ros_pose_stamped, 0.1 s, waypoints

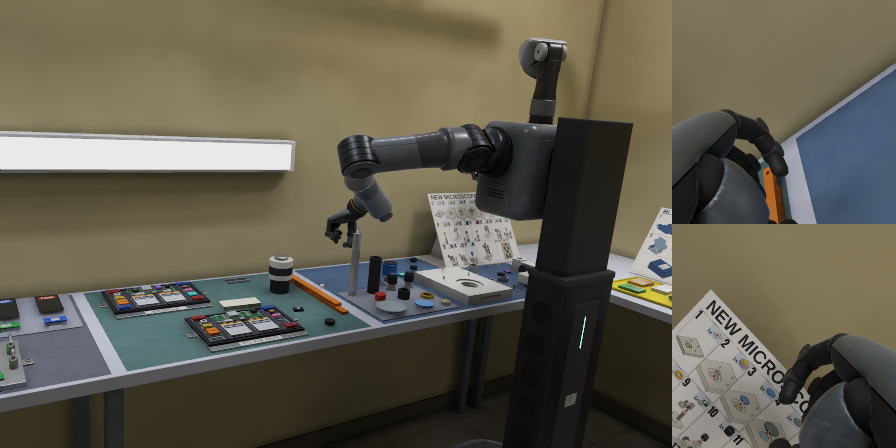R 561 -386 325, 0 0 -100, 98 22 0, 16, tips 17 24 108, 26 69 109, 6 44 75, -13 40 67. L 523 294 135, 1 13 -99, -98 -18 -4, 21, tips 17 -20 108, 26 -72 109, 6 -43 75, -13 -40 67. Base. Camera -945 1305 588, 81 -55 -21, -54 -84 8
right_pose: {position: {x: 0.5606, y: -0.3857, z: 0.3252}, orientation: {x: -0.625, y: -0.780, z: 0.002, w: 0.000}}
right_gripper: {position: 0.0159}
right_thumb: {thumb_x: 0.0174, thumb_y: 0.0238, thumb_z: 0.1080}
right_index: {index_x: 0.0259, index_y: 0.0687, index_z: 0.1092}
right_middle: {middle_x: 0.0056, middle_y: 0.0438, middle_z: 0.0753}
right_ring: {ring_x: -0.0131, ring_y: 0.0402, ring_z: 0.0672}
left_pose: {position: {x: 0.5233, y: 0.2937, z: 0.1350}, orientation: {x: -0.766, y: 0.640, z: 0.035, w: 0.053}}
left_gripper: {position: 0.0210}
left_thumb: {thumb_x: 0.0170, thumb_y: -0.0204, thumb_z: 0.1078}
left_index: {index_x: 0.0263, index_y: -0.0723, index_z: 0.1092}
left_middle: {middle_x: 0.0056, middle_y: -0.0434, middle_z: 0.0748}
left_ring: {ring_x: -0.0131, ring_y: -0.0402, ring_z: 0.0666}
base: {forward: 0.0000, left: 0.0000, turn_left: 0.000}

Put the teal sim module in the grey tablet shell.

right_pose: {position: {x: 0.5604, y: -0.3860, z: 0.3248}, orientation: {x: -0.625, y: -0.781, z: 0.001, w: -0.001}}
right_thumb: {thumb_x: 0.0173, thumb_y: 0.0240, thumb_z: 0.1076}
right_index: {index_x: 0.0262, index_y: 0.0695, index_z: 0.1086}
right_middle: {middle_x: 0.0056, middle_y: 0.0442, middle_z: 0.0753}
right_ring: {ring_x: -0.0135, ring_y: 0.0406, ring_z: 0.0663}
left_pose: {position: {x: 0.5508, y: 0.1576, z: 0.1134}, orientation: {x: -0.605, y: 0.793, z: 0.029, w: 0.073}}
left_gripper: {position: 0.0209}
left_thumb: {thumb_x: 0.0171, thumb_y: -0.0202, thumb_z: 0.1085}
left_index: {index_x: 0.0264, index_y: -0.0724, index_z: 0.1091}
left_middle: {middle_x: 0.0056, middle_y: -0.0435, middle_z: 0.0746}
left_ring: {ring_x: -0.0133, ring_y: -0.0401, ring_z: 0.0657}
base: {forward: -0.0006, left: 0.0000, turn_left: -0.001}
